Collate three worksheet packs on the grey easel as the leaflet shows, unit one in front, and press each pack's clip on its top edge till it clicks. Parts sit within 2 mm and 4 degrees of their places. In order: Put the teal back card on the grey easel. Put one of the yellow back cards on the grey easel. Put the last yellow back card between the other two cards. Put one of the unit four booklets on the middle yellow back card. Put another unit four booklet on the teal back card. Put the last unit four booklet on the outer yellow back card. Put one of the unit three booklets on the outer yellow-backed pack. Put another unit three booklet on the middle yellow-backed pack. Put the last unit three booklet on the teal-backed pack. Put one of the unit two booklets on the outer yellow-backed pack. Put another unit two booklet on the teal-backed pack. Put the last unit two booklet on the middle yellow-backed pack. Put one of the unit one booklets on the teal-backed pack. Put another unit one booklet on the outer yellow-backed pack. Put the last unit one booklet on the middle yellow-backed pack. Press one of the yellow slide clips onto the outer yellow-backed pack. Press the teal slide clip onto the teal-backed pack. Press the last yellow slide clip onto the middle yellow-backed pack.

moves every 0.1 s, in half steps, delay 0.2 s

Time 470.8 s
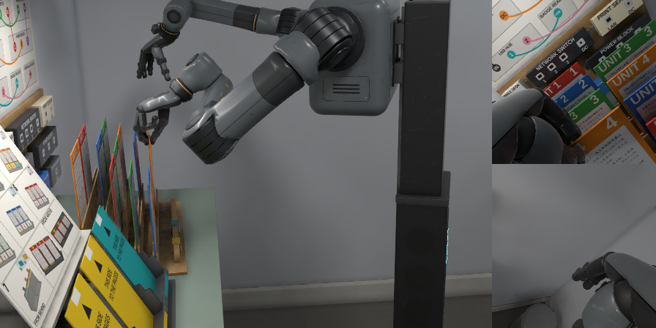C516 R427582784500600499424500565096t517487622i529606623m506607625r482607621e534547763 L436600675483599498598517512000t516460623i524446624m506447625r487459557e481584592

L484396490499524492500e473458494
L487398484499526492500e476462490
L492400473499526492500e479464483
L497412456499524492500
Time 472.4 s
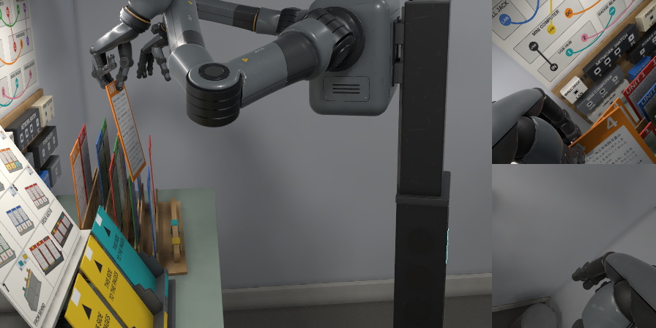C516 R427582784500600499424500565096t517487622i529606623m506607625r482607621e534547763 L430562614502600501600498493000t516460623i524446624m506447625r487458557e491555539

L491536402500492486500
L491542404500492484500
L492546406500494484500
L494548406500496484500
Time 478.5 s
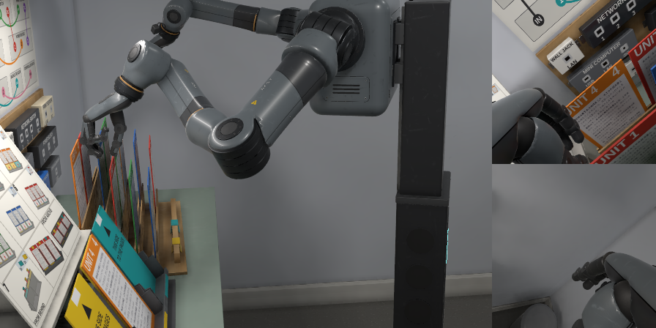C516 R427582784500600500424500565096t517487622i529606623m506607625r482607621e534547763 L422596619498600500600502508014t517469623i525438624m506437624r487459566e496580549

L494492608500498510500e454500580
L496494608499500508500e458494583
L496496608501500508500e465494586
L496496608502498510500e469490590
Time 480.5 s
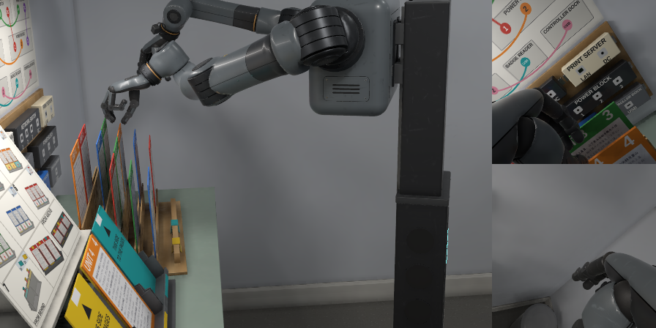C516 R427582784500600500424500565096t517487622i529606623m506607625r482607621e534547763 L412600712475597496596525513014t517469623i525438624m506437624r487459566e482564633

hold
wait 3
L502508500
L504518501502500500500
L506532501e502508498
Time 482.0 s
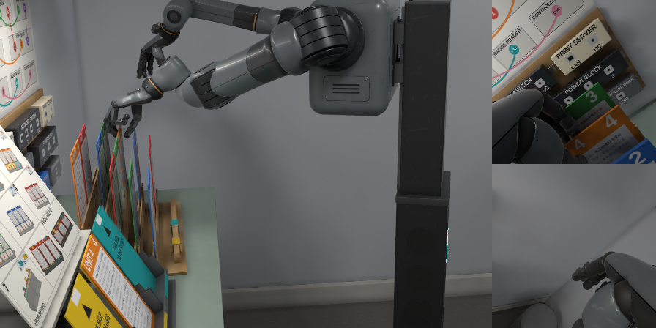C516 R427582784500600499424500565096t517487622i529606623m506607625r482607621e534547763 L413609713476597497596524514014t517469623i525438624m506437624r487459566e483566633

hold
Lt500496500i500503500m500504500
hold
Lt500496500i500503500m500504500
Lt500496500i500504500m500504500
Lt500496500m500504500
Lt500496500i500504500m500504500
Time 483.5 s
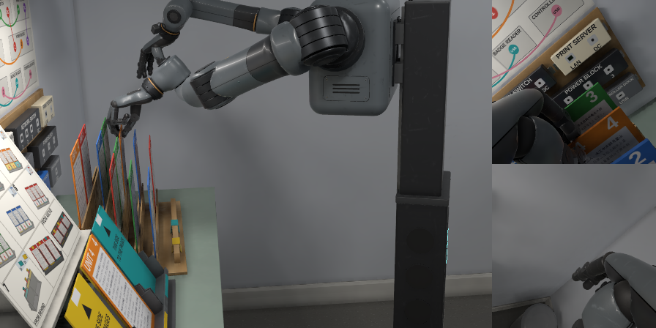C516 R427582784500600499424500565096t517487622i529606623m506607625r482607621e534547763 L413609713476597497596524514000t516459623i524445624m506446624r487459564e483566633

L502494500
L502486500r500500497
L500472500500500498500
L502454500501500496500
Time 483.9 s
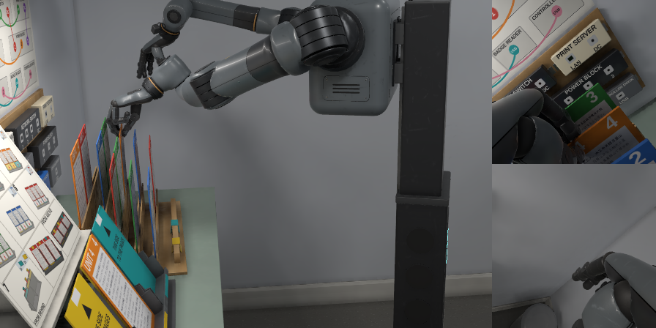C516 R427582784500600499424500565096t517487622i529606623m506607625r482607621e534547763 L413608713476597497596524514000t516459623i524445624m506446624r487459560e483566632

L502434502501500496500r500499498
L500416500499500496500e482462501
L498404498499498494500
L496394499501498494500r500499499
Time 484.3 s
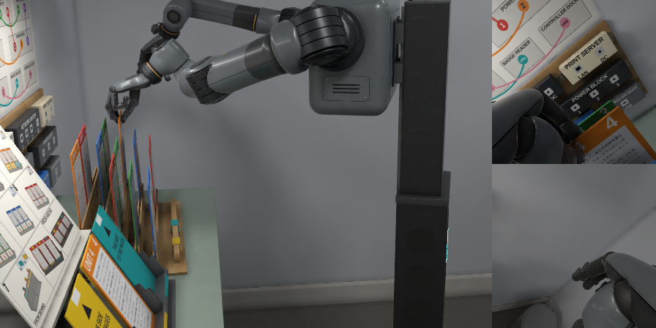C516 R427582784500600499424500565096t517487622i529606623m506607625r482607621e534547763 L413595713479598497597521513000t516459623i524445624m506446624r487458558e480561632

L497392494501500492500
L498392490500500490500
L501402482502500488500
L506418471502502486500e481458481
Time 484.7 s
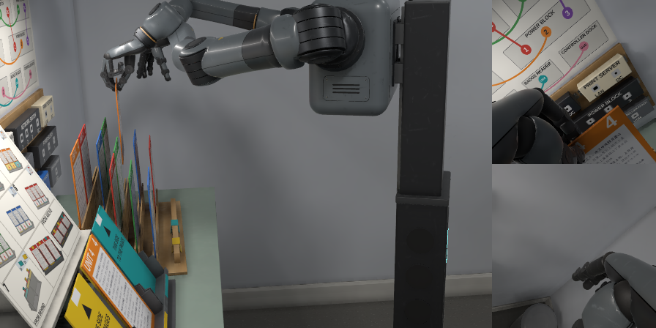C516 R427582784500600499424500565096t517487622i529606623m506607625r482607621e534547763 L413571712485599498598515514000t516459623i524445624m506446624r486457557e477550633

L509442456501504482500e472466460
L517468443503506479500e464480437
L525496427503510477500e464508414
L531520414502514475500e472538409
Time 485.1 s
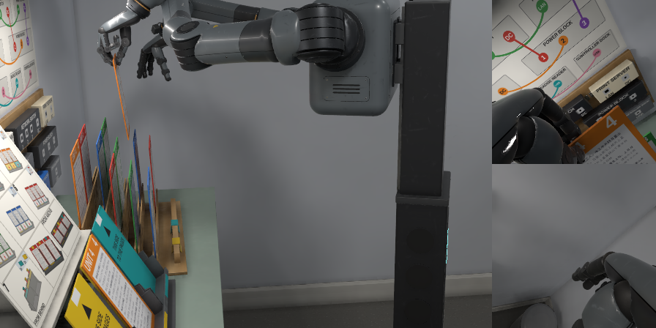C516 R427582785500600499424500565096t517487622i529606623m506607625r482607621e534547763 L416558703498600500599502511000t516459623i524445624m506446624r486457557e471543625

L537536409500516476500e484556407
L539544409501516478500e489548403
L537548409499516480500e491524390
L537550409499516480500e496504381
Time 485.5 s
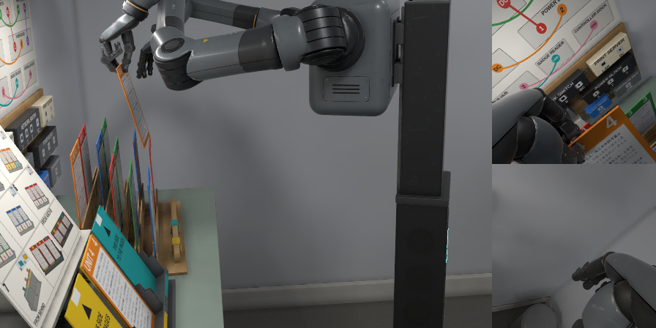C516 R427582784500600499424500565096t517487622i529606623m506607625r482607621e534547763 L424564684514599501599486499000t516459623i524445624m506446624r486457557e467553604

L534550408499514482500e503488378
L534546406500514484500e514488382
L533540402498512488500e526504393
L531530398499510492500e537512397
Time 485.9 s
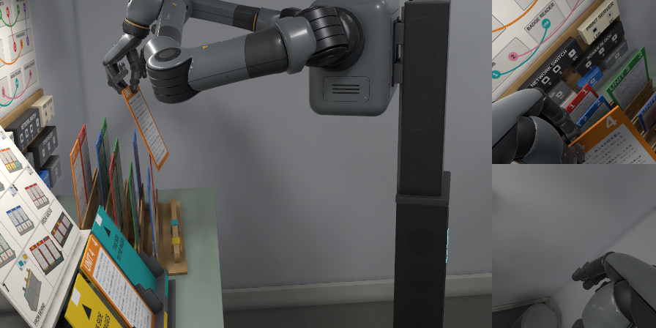C516 R427582784500600499424500565096t517487622i529606623m506607625r482607621e534547763 L431574664525597499596475488000t516459623i524446624m506446624r486457557e467552578

L524516395499506496500
L516498396500502500500
L510482395501498506500
L504470396502496510500
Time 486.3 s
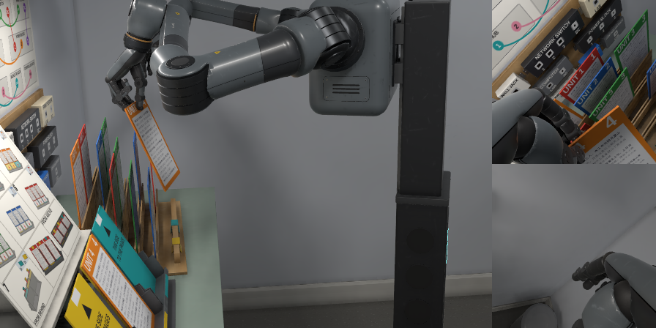C516 R427582784500600499424500565096t517487622i529606623m506607625r482607621e534547763 L436577641526597497595474483000t516459623i524446624m506446624r486457557e477553556

L498462397500492512500
L491456402500488514500
L486458407500486514500e567466439
L482464410498486512500e565472449
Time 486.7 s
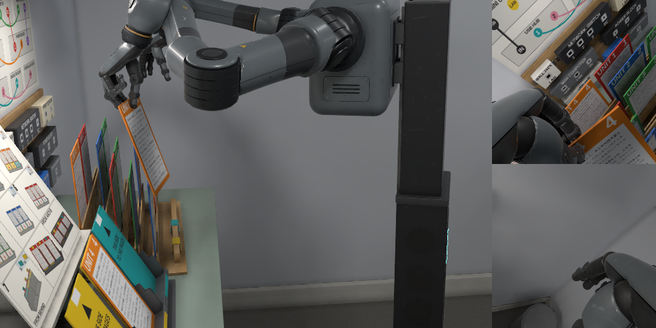C516 R427582784500600499424500565096t517487622i529606623m506607625r482607621e534547763 L436569619516599500598484488000t516459623i524446624m506446624r486457557e491545537

L479480416499486508500e555476463
L478502426500486500500
L478530435499486492500
L477560441500488484500t506469483i499517492
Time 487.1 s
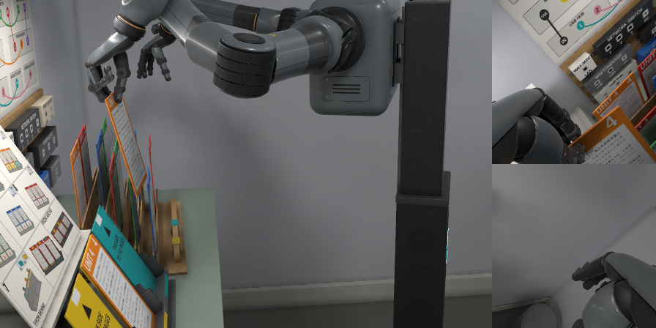C516 R427582784500600499424500565096t517487622i529606623m506607625r482607621e534547763 L432564602509600501600491498000t516459623i524446624m506446624r486457557e501541530

L476582449501492480500
L477592455501494478500
L477592459501496478500
L476584465501498482500
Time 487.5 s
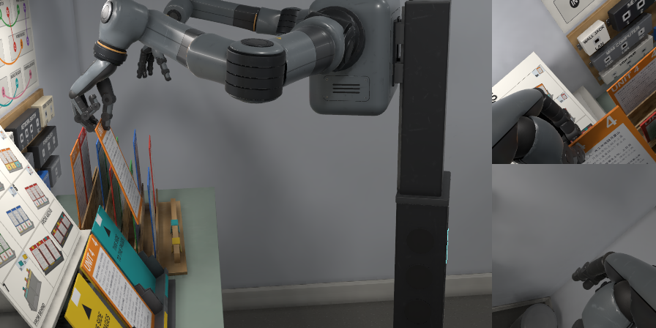C516 R427582784500600500424500565096t517487622i529606623m506607625r482607621e534547763 L426581589524597503597476506000t517459623i524446624m506446624r486457557e506544528

L477570471502498488500
L478554475501500494500
L483536480499500496500
L488520488
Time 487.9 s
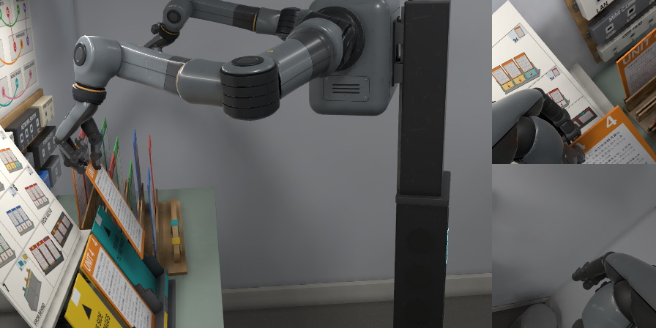C516 R427582784500600500424500565096t517487622i529606623m506607625r482607621e534547763 L422596583535594505593465506000t517459623i524446624m506446624r486457557e504550529

L493510495
L498502498
hold
hold
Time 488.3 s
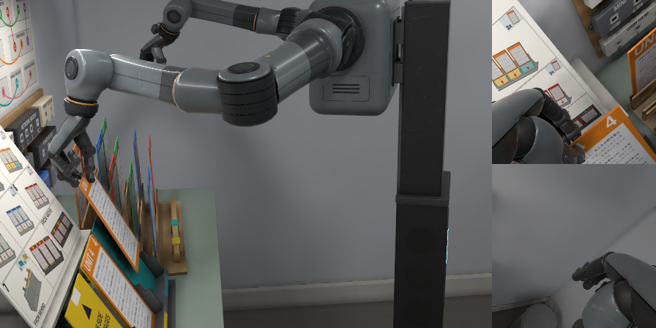C516 R427582784500600500424500565096t517487622i529606623m506607625r482607621e534547763 L419600580536593504593464506000t517459623i524446624m506446624r486457557e502553531

hold
hold
hold
L502498500
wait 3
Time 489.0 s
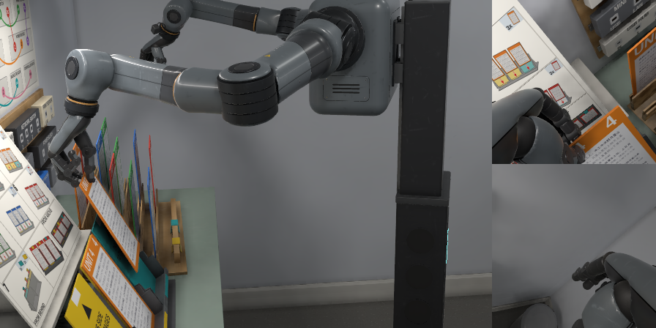C516 R427582784500600500424500565096t517487622i529606623m506607625r482607621e534547763 L420600580536593504593464506000t517459623i524446624m506446624r486457557e503552530

L502508502500502502500
L508518501501502506500
L520532501500502510500
L535544505498500514500
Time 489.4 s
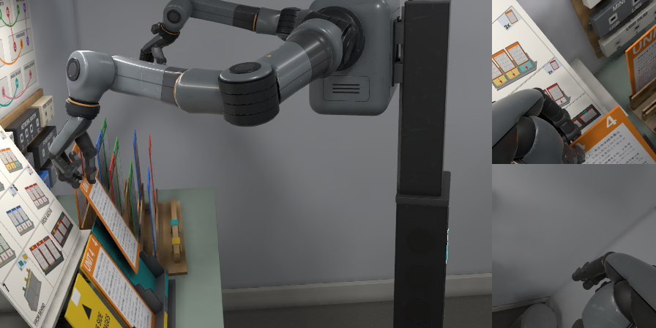C516 R427582784500600499424500565096t517487622i529606623m506607625r482607621e534547763 L420602581535594504594465505000t517459623i524446624m506446624r486457557e503553530

L544550507498500516500
L546548507498502514500
L537542504500500510500
L525538504
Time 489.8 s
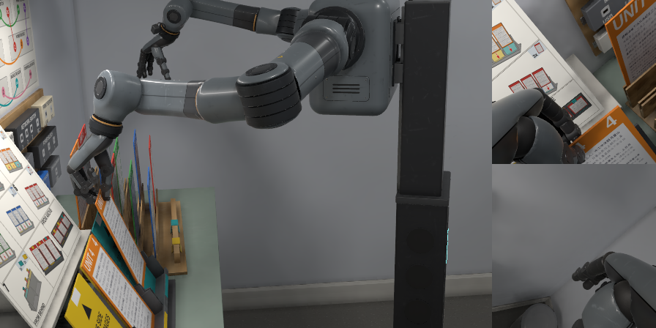C516 R427582784500600499424500565096t517487622i529606623m506607625r482607621e534547763 L428612581523597502597477505000t517459623i524446624m506446624r486457557e513553525

L514528502500500500500
L508518501
hold
hold
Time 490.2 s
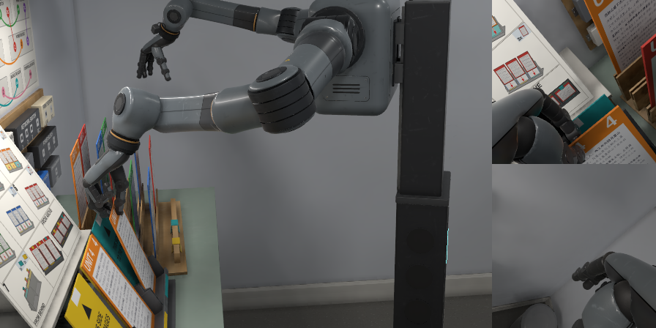C516 R427582784500600499424500565096t517487622i529606623m506607625r482607621e534547763 L432619582521598502598479506000t517459623i524446624m506446624r486457557e517554524

L500500500
hold
hold
hold
L502498500t503484493i499509496m500508496
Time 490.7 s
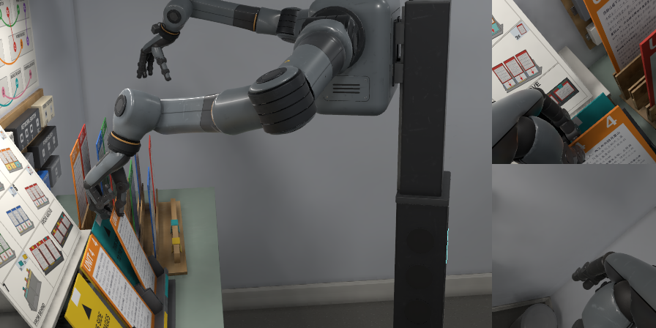C516 R427582784500600500424500565096t517487622i529606623m506607625r482607621e534547763 L432619582521598502598479506000t517459623i524446624m506446624r486457557e516555524

L504498501t499500500i500501500m500501500
L504496501t500501500i500499500m500499500
Lt500501500i500498500m500498500
L498494500t500501500i500498500m500498500
L492490499i500497500m500497500
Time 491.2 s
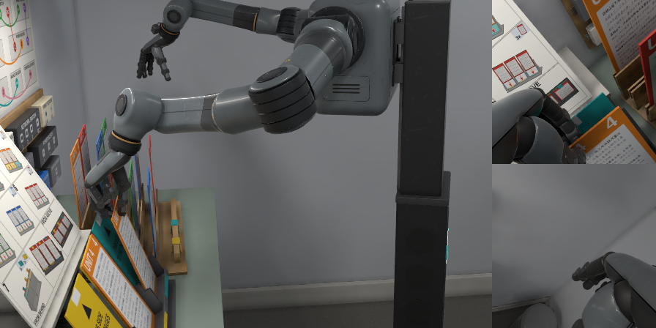C516 R427582784500600500424500565096t517487622i529606623m506607625r482607621e534547763 L432618582521598502598479506001t516462623i524444624m506445624r486457557e517554524

L483486497t500506500i501494500m500495500r500501504
L475484496m500495500r500502506
L469476497r500502507
L467466499i500500501r500501505e479488505
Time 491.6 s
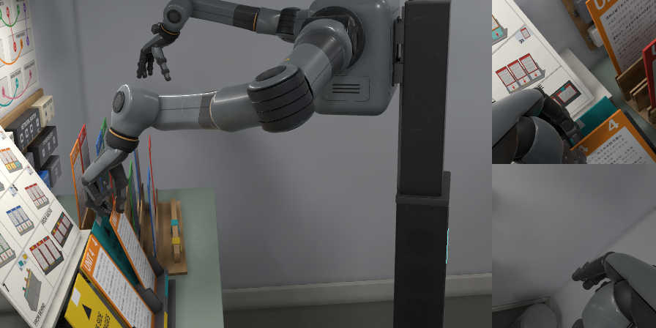C516 R427582784500600500424500565096t517487622i529606623m506607625r482607621e534547763 L430616582521598502598479506008t516465623i525440624m506441624r487458559e515554525

L468454505499500504500r500500504
L470444515499498506500
L477440536498498512500
L483444559497498519500
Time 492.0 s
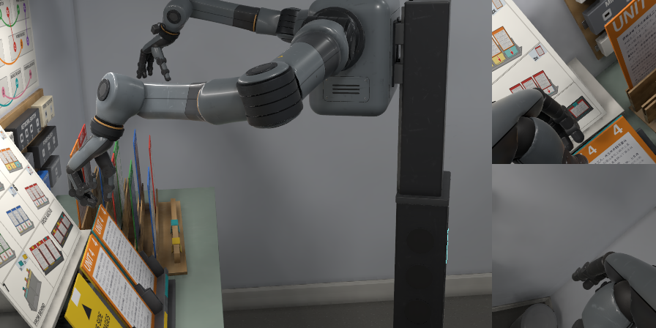C516 R427582784500600500424500565096t517487622i529606623m506607625r482607621e534547763 L423608582519598502598481506013t516468623i525438625m506438624r487460566e510552527

L483446575497496523500
L481446584498496527500
L479452588498496527500
L479456588496496527500
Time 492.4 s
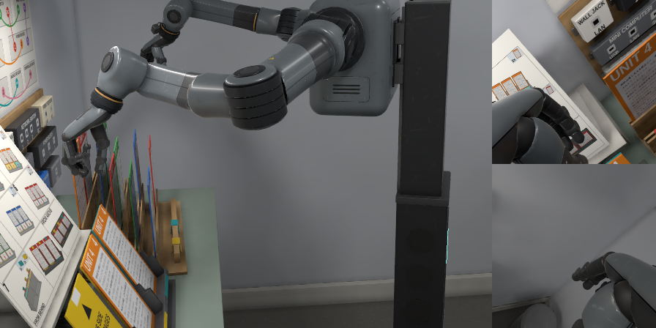C516 R427582784500600500424500565096t517487622i529606623m506607625r482607621e534547763 L418595596505600501599495509013t516468623i525439625m506438624r487459566e502556532

L479460588496496527500
L479470584498496527500e450522554
L475488573499498520500
L473506561498498514500
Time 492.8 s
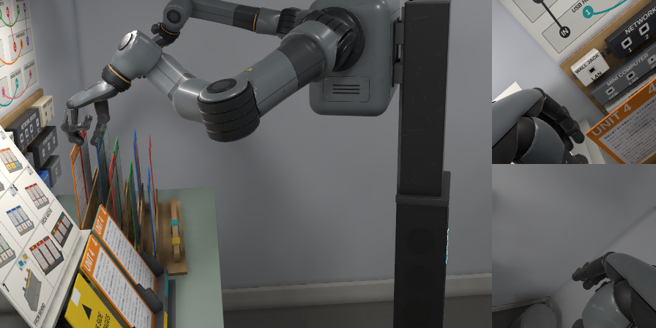C516 R427582784500600500424500566096t517487622i529606623m506607625r482607621e534547763 L413587612487599498598513512013t516468623i525439625m506438624r487459566e493562540

L473520545499500508500
L475524532501500504500
L483520519500500502500
L491512509
